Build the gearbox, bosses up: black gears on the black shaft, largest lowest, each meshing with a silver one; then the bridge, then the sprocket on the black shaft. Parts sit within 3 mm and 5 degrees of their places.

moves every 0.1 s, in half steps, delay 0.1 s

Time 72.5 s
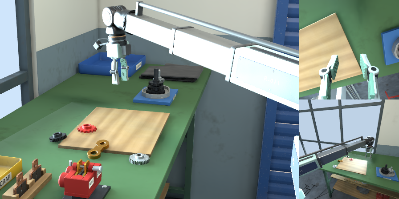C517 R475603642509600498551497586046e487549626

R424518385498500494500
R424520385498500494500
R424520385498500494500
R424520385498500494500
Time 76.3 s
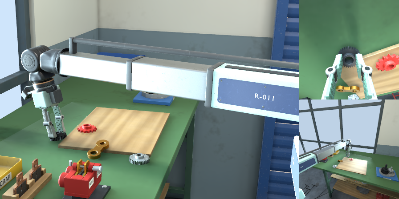C517 R431625571522598496551492586028e442571562

R529404544
R547408570500500503500
R562422591501500504500
R572442606501500504500
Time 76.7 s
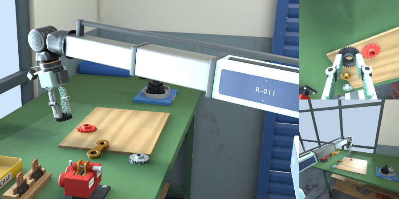C517 R436611578520598496551493586028e446558567

R577456613502500506500
R578468617502500506500
R579476619502500506500
R580478620502500506500
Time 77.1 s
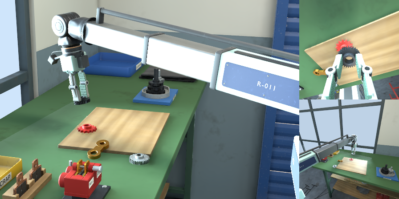C517 R449604597517599497551494586028e458551582

R580478620502500506500
R580478620502500506500
R582478619500500507500
R582478619500500507500
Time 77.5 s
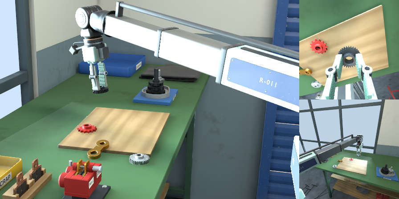C517 R462600617513599497551496586028e472547599

R580478617502500509500
R579478619503500508500
R579478619503500508500
R580480620502500506500
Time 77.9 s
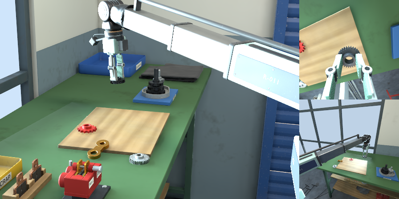C517 R475597636508600498551498586028e486544617

R580482620502500506500
R582484619502500506500
R582486619502500506500
R582488619502500506500
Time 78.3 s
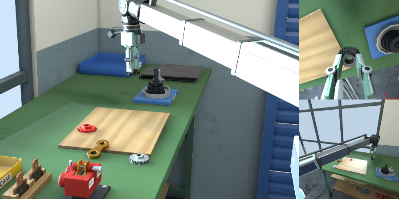C517 R489594656504600499551499586028e499541635

R580492620501500504500
R578496617501500504500
R574498609
R561502589502500503500
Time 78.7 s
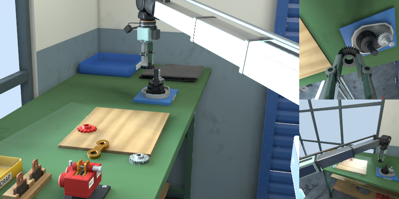C517 R502593676501600499551500586028e512539653

R547502567
R528502539501500502500
R512500519
hold
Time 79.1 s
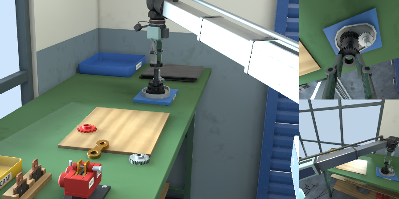C517 R510593687500600500551500586028e520540664

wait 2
R500506500
R500514500
R500520500
R500524500
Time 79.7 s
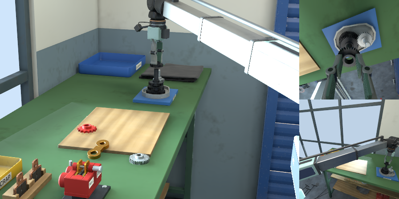C517 R510594687500600500551500586028e520541665

R500526500
R500532500
R500544500
R502554499
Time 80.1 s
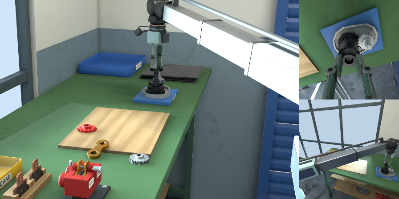C517 R510598687500600500551500586028e520545665

R502552499
R500538500
R500522500
hold
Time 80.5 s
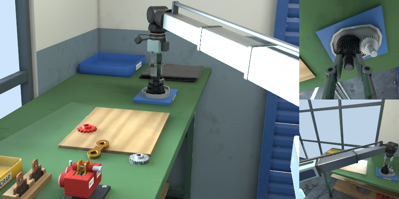C517 R510607687500600500551500586028e521552665

hold
hold
R500502500500500500510
hold
hold
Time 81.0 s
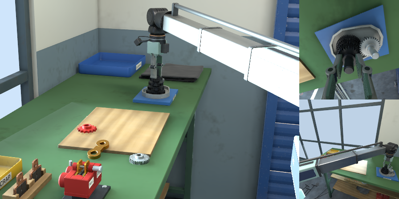C517 R510608687500600500551500586028e521553665

hold
hold
hold
R500488500
R500466500
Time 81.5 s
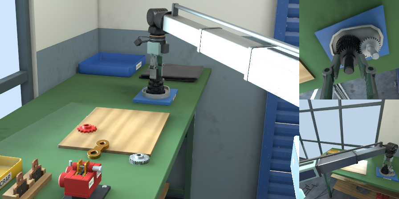C517 R510608687500600500551500586038e521553665

R499442488
R497424467
R494434434500500500504
R492460398
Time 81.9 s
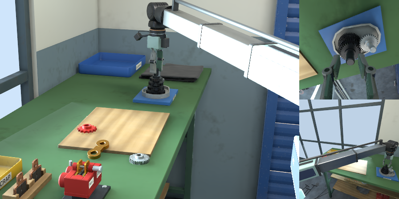C517 R510601686500600500551500586038e521547664

R488494373
R487510361
R487518359
R487518359
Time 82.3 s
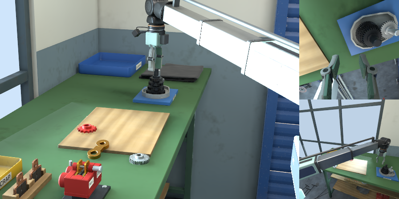C517 R508596667500600500551500586042e520543645

R487520359
R487520359
R488520357
R488520357
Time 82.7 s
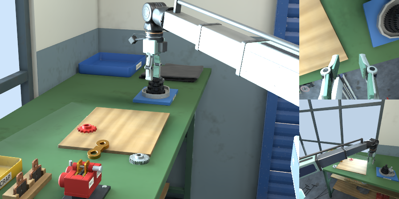C517 R506600644500600500551500586042e519546623

R487520359
R487522359
R487522359
R487522359
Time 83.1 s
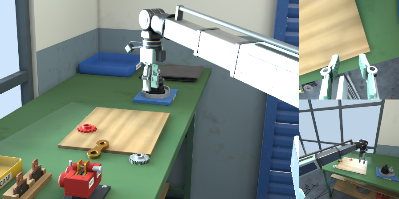C517 R504603620500600500551500586042e518550600

R487520359
R487520359
R487520359
R487520359
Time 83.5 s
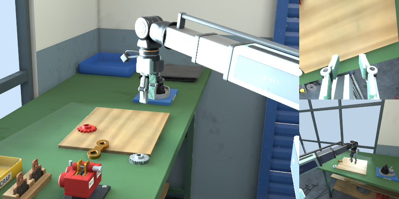C517 R501607596500600500551500586042e518553578

R487520359
R488520357
R488522357
R488522357
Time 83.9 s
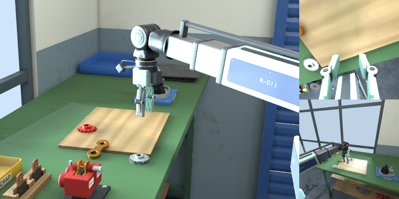C517 R499610573500600500551500586042e518556556

R488520360
R487518366501500502500
R490516382
R491514406
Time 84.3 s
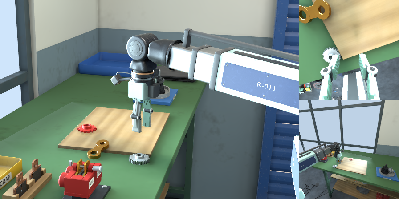C517 R497613549500600501551499586042e518559536

R495510438
R497506467
hold
hold
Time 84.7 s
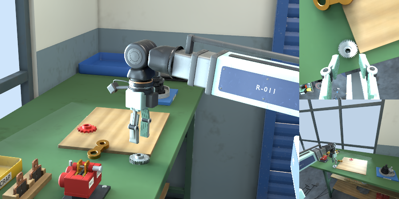C517 R496615537499600501551499586042e518561524

hold
hold
R500514500
R500530500
R501550502
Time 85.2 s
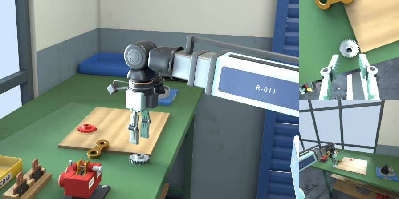C517 R496616536499600501551500586042e518561524

R501558502
R501554502
R500544500
R500526500
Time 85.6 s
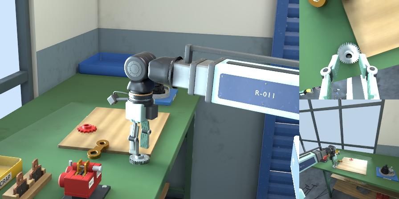C517 R496624536499600501551500586042e519568524

R500512500
hold
hold
R500500500500500500472
hold
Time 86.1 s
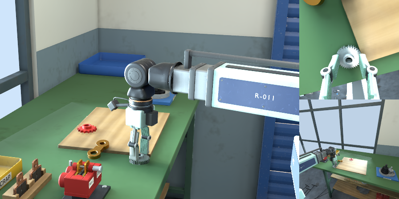C517 R496628536499600501551500586042e519571524

hold
hold
hold
hold
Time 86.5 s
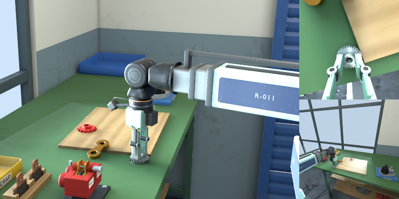C517 R496628536499600501551500586024e519571524

R500496500
R500478500
R501454504
R501424524
R505406552
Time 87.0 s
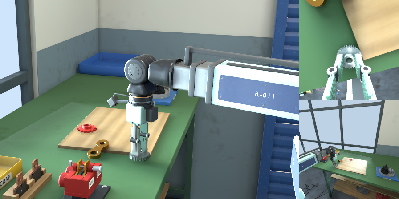C517 R496623537499600501551500586024e519569524

R508408585
R511424610499502498500
R512444627
R514460636
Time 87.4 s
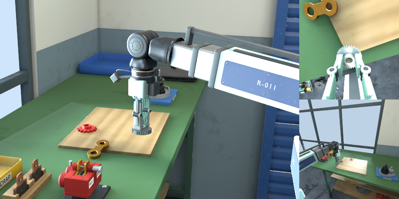C517 R497609551499600500552500586024e519557534

R515472640500502500500
R516478642
R514482643
R514482643
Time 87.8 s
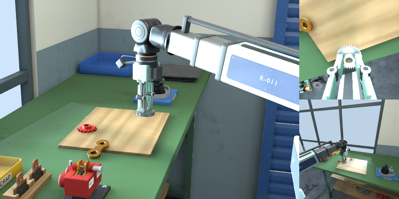C517 R500604574499600500553501585024e519552555

R514482643502502499500
R516482645
R516482645
R514482643500502500500
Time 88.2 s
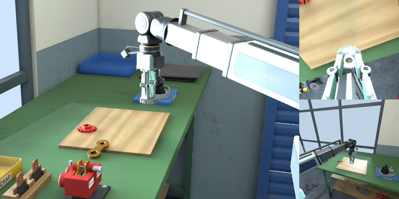C517 R502602598500600500553500585024e519549577

R514482643
R514482643500502500500
R514482643502502499500
R516482642
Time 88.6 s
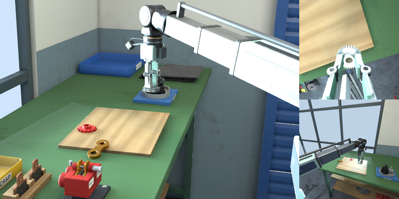C517 R505599622500600499554501584024e519546599

R516482642503502500500
R516482642
R514484643500502500500
R514484643500502500500
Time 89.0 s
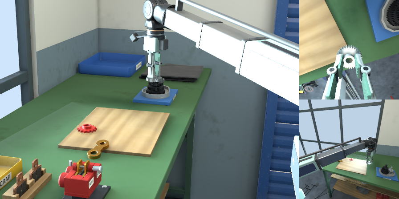C517 R507596645500600500555500584024e520543621

R514486643
R514488643500502500500
R514490643
R514494643
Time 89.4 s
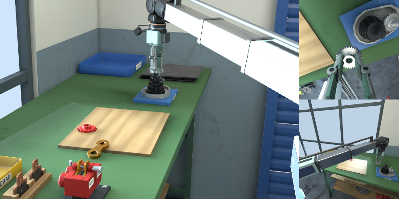C517 R509594669500600499556501583024e521541645

R515498640502502499500
R514500633
R511502610
R509502581
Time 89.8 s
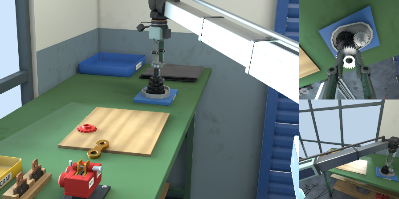C517 R512594692500600500557500582024e522540667

R505500546
hold
hold
hold
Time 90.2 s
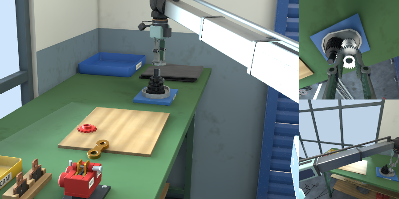C517 R513594700500600500557500582024e522541678

hold
R499512498
R499522498501502502500
R499530498
R500528500
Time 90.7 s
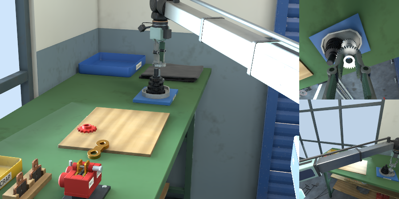C517 R513596700500600500557500582024e522542677

R500526500
R500526500
R500532500
R500536500
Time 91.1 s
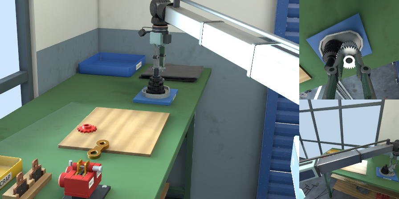C517 R513601700500600500557500582024e523546677

R500538500
R500532500
R502522499
hold
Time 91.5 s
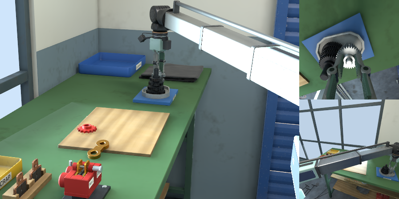C517 R512607700500600500557500582024e523552677

hold
hold
R500502500500500500510
hold
hold
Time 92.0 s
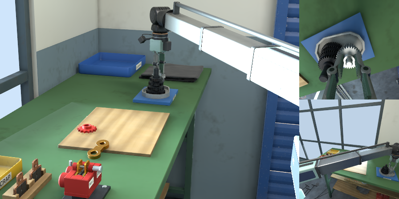C517 R513608700500600501557500582026e523553677

hold
R500496500
R500478500
R498454497
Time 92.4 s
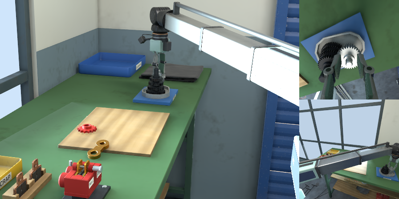C517 R513608700500600501557500582034e523553677

R493432478500504500500
R485426454500508500512
R475448418502514499500
R466476390503518500500
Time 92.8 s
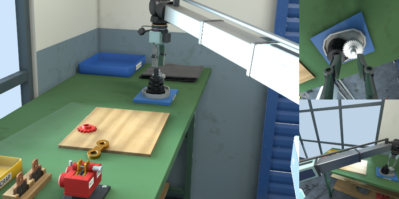C517 R511597696500600501559500580034e522545674

R461504371503524500500
R460514367503528500500
R461518364503530500500
R459520365504532499500
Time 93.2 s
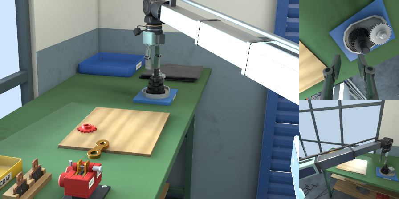C517 R505597675500600503570498571043e517543655

R459520365506534501500
R459520365506536501500
R459520365504538502500
R459520365504540502500
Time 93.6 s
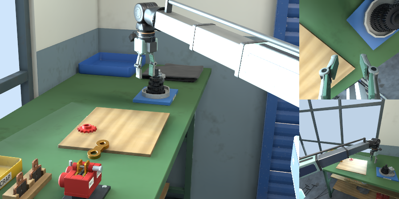C517 R498600653500600506583496556046e512546631

R459520365504540502500
R459520365505542504500
R459520365505542504500
R459520365505542504500
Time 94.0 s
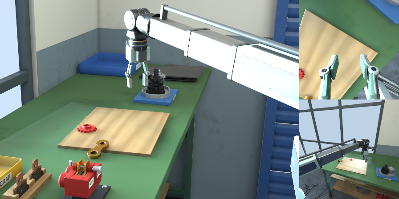C517 R491604630501600509594496535046e507550609

R459520365505542504500
R459520365505540504500
R459520365505540504500
R459520365505540504500
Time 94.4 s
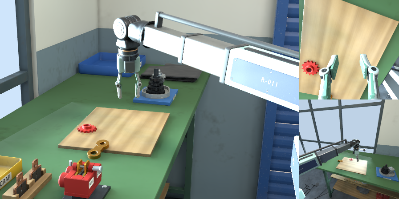C517 R484607608502599512599497512046e502553586

R459520365505538504500
R459520365504538505500
R459520365505536506500
R461520364505534506500
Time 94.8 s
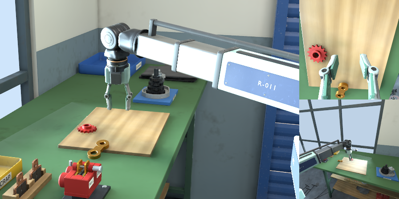C517 R477610585502599515599499490046e497556565

R461520364504532505500
R459520365504528505500
R460518369502526503500
R462518375502522503500
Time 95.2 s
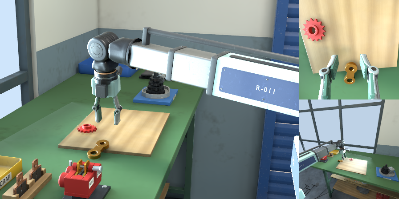C517 R471614563503598517596502472046e492559544

R469514398502518503500
R479512423
R487506454500506503500
hold
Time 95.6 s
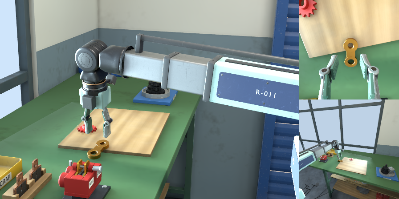C517 R466616546503598519593504463046e488562527

hold
hold
hold
R501514504
R502530506500500497500
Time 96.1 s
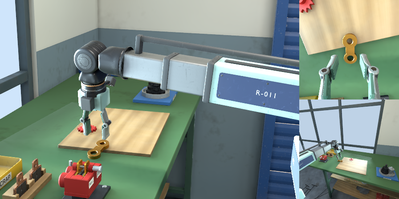C517 R465616544502598518592505462046e487562525

R505548509
R505556509
R505552509
R503542508
